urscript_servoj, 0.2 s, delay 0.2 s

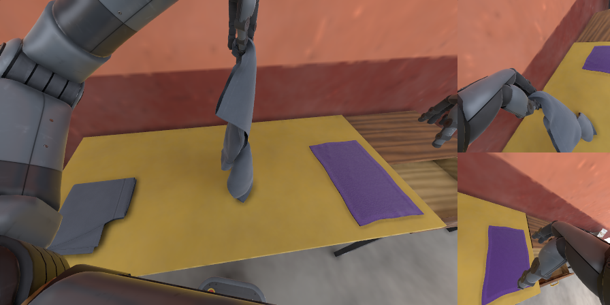R joints 16 93 -1 87 -101 70 -159, 560 -488 602, 0 -1 -100, 95 -32 0, 93, tips 16 -8 123, 29 101 125, 6 102 125, -18 102 121. L joints 90 51 -44 107 75 -102 61, 556 45 781, -1 1 -100, -99 16 1, 0, tips 17 -43 121, 25 -60 126, 6 -57 124, -13 -52 121. Torso joints 767. Base. Head 9 49. Camera 128 12 908, 65 10 -75, 15 -99 0
servoj([0.2722, 1.6193, -0.0102, 1.5201, -1.7575, 1.2169, -2.7804]) # right
rq_move(9) # right
set_thumb([0.016, -0.008, 0.123]) # right
set_index([0.029, 0.101, 0.125]) # right
set_middle([0.006, 0.102, 0.125]) # right
set_ring([-0.018, 0.102, 0.121]) # right
servoj([1.5714, 0.8882, -0.7604, 1.8738, 1.3036, -1.7865, 1.0652]) # left
rq_move(255) # left
set_thumb([0.017, -0.043, 0.121]) # left
set_index([0.025, -0.060, 0.126]) # left
set_middle([0.006, -0.057, 0.124]) # left
set_ring([-0.013, -0.052, 0.121]) # left
set_torso([0.767])
set_base([0.000, 0.000, 0.0000])
set_head([0.1509, 0.8500])

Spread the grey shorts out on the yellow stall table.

servoj([0.2553, 1.6141, -0.0095, 1.5244, -1.7632, 1.2013, -2.7770]) # right
set_thumb([0.017, -0.008, 0.124]) # right
set_index([0.028, 0.101, 0.125]) # right
set_ring([-0.017, 0.102, 0.121]) # right
servoj([1.5537, 0.8954, -0.7628, 1.8940, 1.2967, -1.7762, 1.0733]) # left
set_thumb([0.020, -0.066, 0.110]) # left
set_index([0.023, -0.040, 0.118]) # left
set_middle([0.006, -0.050, 0.121]) # left
set_torso([0.815])
set_base([0.000, 0.000, 0.0004])
set_head([0.1526, 0.8490])
